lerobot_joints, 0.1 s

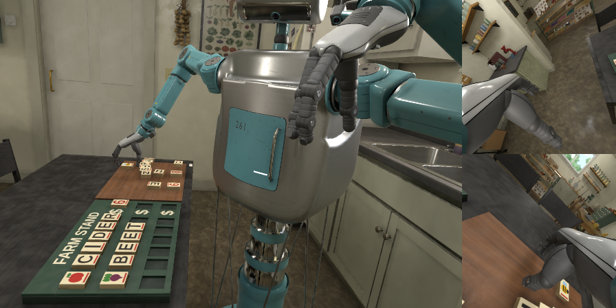R joints 64 115 -118 110 -12 -18 121, 196 -615 831, 0 0 -100, 81 -59 0, 60, tips 15 9 125, 21 84 125, 4 84 125. L joints 67 73 -17 131 83 -105 46, 387 339 1183, 0 0 -100, -100 0 0, 96, tips 15 12 123, 21 -106 124, 4 -106 125. Torso joints 321. Base. Camera 709 509 1234, -68 -69 -27, -73 68 9
{"right_j1.pos": 63.7, "right_j2.pos": 115.4, "right_j3.pos": -117.8, "right_j4.pos": 109.8, "right_j5.pos": -12.5, "right_j6.pos": -17.6, "right_j7.pos": 121.2, "right_grip.pos": 63, "right_thumb_x.pos": 15.4, "right_thumb_y.pos": 8.8, "right_thumb_z.pos": 124.6, "right_index_x.pos": 20.7, "right_index_y.pos": 83.9, "right_index_z.pos": 125.0, "right_middle_x.pos": 4.2, "right_middle_y.pos": 84.0, "right_middle_z.pos": 125.5, "left_j1.pos": 66.7, "left_j2.pos": 73.0, "left_j3.pos": -16.9, "left_j4.pos": 130.7, "left_j5.pos": 82.5, "left_j6.pos": -105.5, "left_j7.pos": 45.6, "left_grip.pos": 100, "left_thumb_x.pos": 15.2, "left_thumb_y.pos": 12.0, "left_thumb_z.pos": 123.1, "left_index_x.pos": 21.2, "left_index_y.pos": -105.7, "left_index_z.pos": 124.2, "left_middle_x.pos": 4.1, "left_middle_y.pos": -106.2, "left_middle_z.pos": 125.3, "t1.pos": 320.9, "forward.pos": 0.0, "left.pos": 0.0, "turn_left.pos": 0.0}

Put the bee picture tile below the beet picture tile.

{"right_j1.pos": 75.5, "right_j2.pos": 116.4, "right_j3.pos": -125.8, "right_j4.pos": 94.3, "right_j5.pos": -18.1, "right_j6.pos": -3.6, "right_j7.pos": 122.4, "right_grip.pos": 63, "right_thumb_x.pos": 15.5, "right_thumb_y.pos": 8.6, "right_thumb_z.pos": 124.6, "right_index_x.pos": 20.7, "right_index_y.pos": 84.1, "right_index_z.pos": 125.0, "right_middle_x.pos": 4.2, "right_middle_y.pos": 84.2, "right_middle_z.pos": 125.5, "left_j1.pos": 66.8, "left_j2.pos": 72.9, "left_j3.pos": -16.9, "left_j4.pos": 130.7, "left_j5.pos": 82.5, "left_j6.pos": -105.5, "left_j7.pos": 45.6, "left_grip.pos": 100, "left_thumb_x.pos": 15.2, "left_thumb_y.pos": 12.0, "left_thumb_z.pos": 123.1, "left_index_x.pos": 21.2, "left_index_y.pos": -105.7, "left_index_z.pos": 124.2, "left_middle_x.pos": 4.1, "left_middle_y.pos": -106.2, "left_middle_z.pos": 125.3, "t1.pos": 320.9, "forward.pos": -0.1, "left.pos": -0.1, "turn_left.pos": 0.0}
